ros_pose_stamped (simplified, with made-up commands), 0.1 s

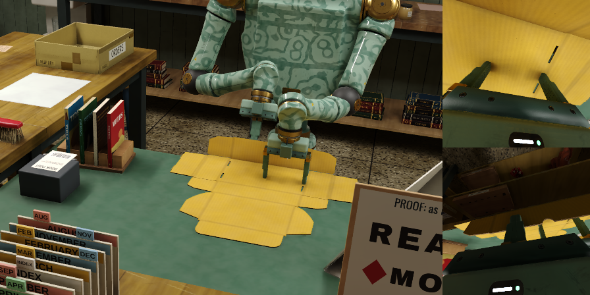R 349 -72 57, 49 -1 -87, 0 100 -1, 0. L 468 49 15, 1 0 -100, -2 100 0, 103. Base. Camera 2109 259 839, -88 -22 -41, -26 96 5
right_pose: {position: {x: 0.3493, y: -0.0724, z: 0.0565}, orientation: {x: 0.001, y: 0.967, z: -0.003, w: 0.255}}
right_gripper: {position: 0.0000}
left_pose: {position: {x: 0.4684, y: 0.0490, z: 0.0148}, orientation: {x: -0.010, y: 1.000, z: 0.001, w: 0.006}}
left_gripper: {position: 0.1029}
base: {forward: 0.0000, left: 0.0000, turn_left: 0.000}

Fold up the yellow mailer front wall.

right_pose: {position: {x: 0.3804, y: -0.0722, z: 0.0575}, orientation: {x: 0.001, y: 0.972, z: -0.004, w: 0.234}}
left_pose: {position: {x: 0.4668, y: 0.0501, z: -0.0003}, orientation: {x: -0.006, y: 1.000, z: 0.001, w: 0.003}}
left_gripper: {position: 0.1031}
base: {forward: 0.0000, left: 0.0001, turn_left: 0.000}
